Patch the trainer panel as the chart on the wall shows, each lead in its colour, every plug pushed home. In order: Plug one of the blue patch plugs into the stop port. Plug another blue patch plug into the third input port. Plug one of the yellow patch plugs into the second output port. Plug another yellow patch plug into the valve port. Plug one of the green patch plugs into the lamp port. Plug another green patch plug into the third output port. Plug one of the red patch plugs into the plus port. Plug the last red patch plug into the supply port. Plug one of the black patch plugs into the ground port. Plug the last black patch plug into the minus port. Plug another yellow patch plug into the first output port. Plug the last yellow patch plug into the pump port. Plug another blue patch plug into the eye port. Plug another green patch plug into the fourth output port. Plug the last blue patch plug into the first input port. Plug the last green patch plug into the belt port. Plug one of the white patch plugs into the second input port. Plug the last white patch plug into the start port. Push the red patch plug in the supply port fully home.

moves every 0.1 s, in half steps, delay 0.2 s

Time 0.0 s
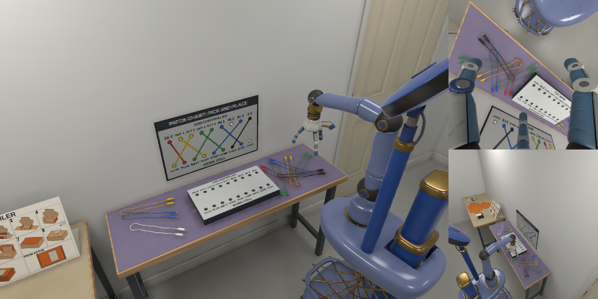C535 R595709552500600500418500442142t500418647i571541647m429541647e646644488

hold
R500494500
R500482500e500482500
R500466500e500464500
R500452500e500454500
R500446500e500456500
R500450500e500458500
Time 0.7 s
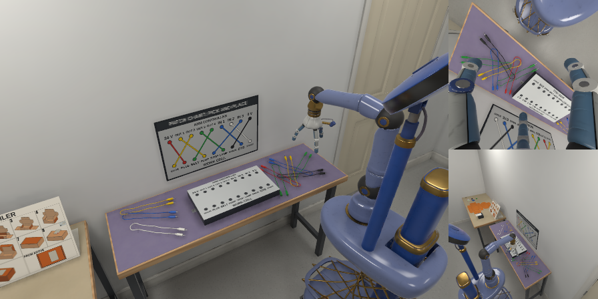C535 R595704552500600500418500442142t500418647i571541647m429541647e646641488

R500456500e500458500
R500458500e500458500
R500458500e500458500
R500464500e500458500
R501478502e500462500
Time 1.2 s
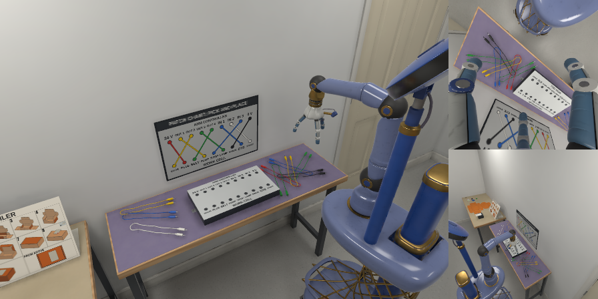C535 R595691552500600500418500442142t500418647i571541647m429541647e646629488

hold
hold
hold
hold
hold
